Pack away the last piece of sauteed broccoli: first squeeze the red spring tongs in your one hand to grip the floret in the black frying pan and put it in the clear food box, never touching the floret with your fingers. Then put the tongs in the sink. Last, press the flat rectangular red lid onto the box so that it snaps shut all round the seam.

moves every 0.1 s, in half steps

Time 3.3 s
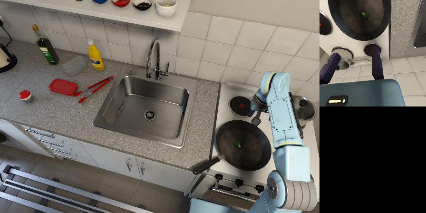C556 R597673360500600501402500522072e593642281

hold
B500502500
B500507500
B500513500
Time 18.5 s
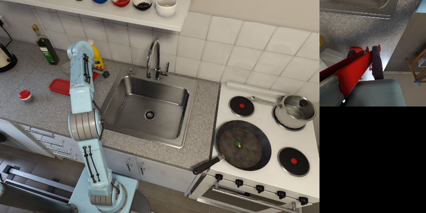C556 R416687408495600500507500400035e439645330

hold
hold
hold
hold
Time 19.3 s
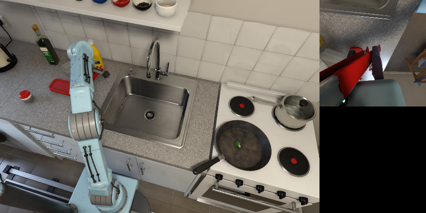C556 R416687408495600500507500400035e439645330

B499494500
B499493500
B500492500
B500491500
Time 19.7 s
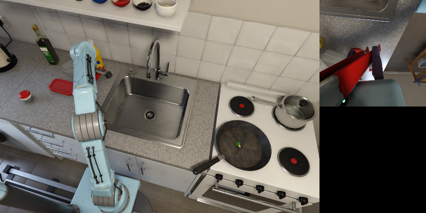C556 R419687407495600500507500400035e442645329

B500491500
B500490500
B500490500
B499490500
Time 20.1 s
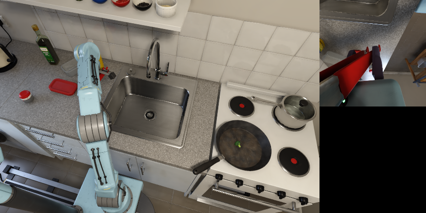C556 R424687406495600500507500400035e446645328

B499491500
B500491500
B500491500
B500492500
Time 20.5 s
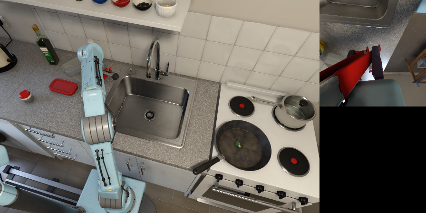C556 R427687405495600500507500400035e450645327

B500494500
B500495500
hold
B500498500
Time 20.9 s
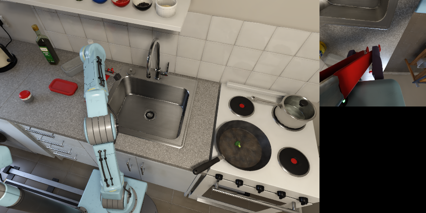C556 R429687404495600500507500400035e452645327

hold
B500498500
B500497500
B500496500
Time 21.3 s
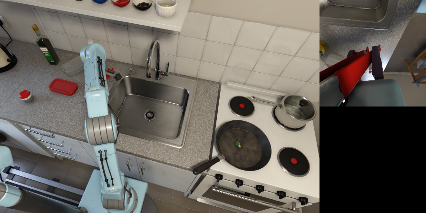C556 R430687404495600500507500400035e453645326

B500494500
B499492500
B499491500
B500491500
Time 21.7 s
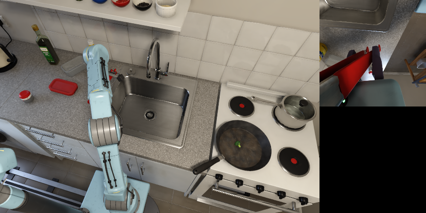C556 R433687403495600500507500400035e456645326

B500491500
B500490500
B500490500
B499490500
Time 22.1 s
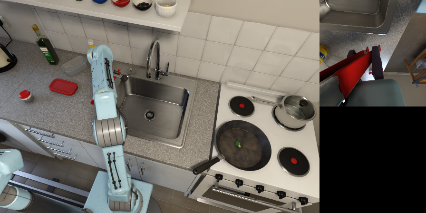C556 R438687402495600500507500400035e460645325

B499491500
B500491500
B500492500
B500493500
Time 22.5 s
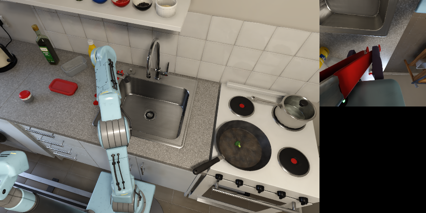C556 R441687401495600500507500400035e464645324

B500495500
B500496500
hold
hold
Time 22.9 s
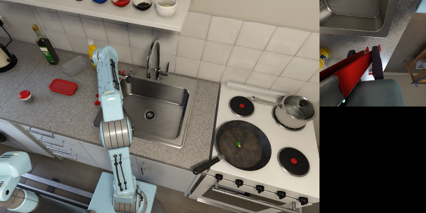C556 R443687401495600500507500400035e466645323

B500499500
B500497500
B500495500
B500494500
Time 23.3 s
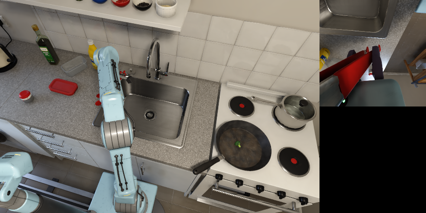C556 R444687401495600500507500400035e467645323

B500493500
B499492500
B499491500
B500491500
